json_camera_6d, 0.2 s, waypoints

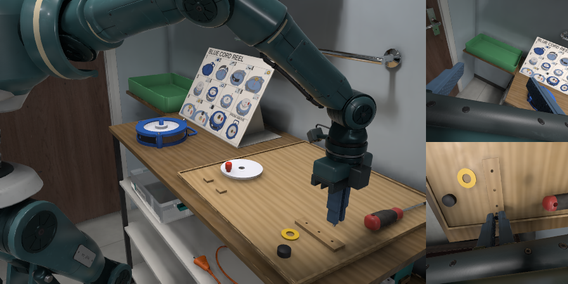R 232 138 678, 1 93 37, 81 -22 54, 8. L -593 -429 1172, 58 8 81, 78 25 -58, 110. Base. Camera 459, 0 -93 -38
{"right": {"position": [0.232, 0.138, 0.678], "rotation": [-0.582, -0.295, 0.758, 0.813, -0.221, 0.539], "gripper": 0.008}, "left": {"position": [-0.593, -0.429, 1.172], "rotation": [0.244, -0.966, -0.084, 0.778, 0.247, -0.577], "gripper": 0.110}, "base": [0.000, 0.000, 0.000]}

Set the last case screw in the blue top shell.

{"right": {"position": [0.229, 0.131, 0.681], "rotation": [-0.603, -0.290, 0.743, 0.798, -0.229, 0.558], "gripper": 0.000}, "left": {"position": [-0.593, -0.429, 1.172], "rotation": [0.244, -0.966, -0.084, 0.778, 0.247, -0.577], "gripper": 0.110}, "base": [0.000, 0.000, 0.000]}
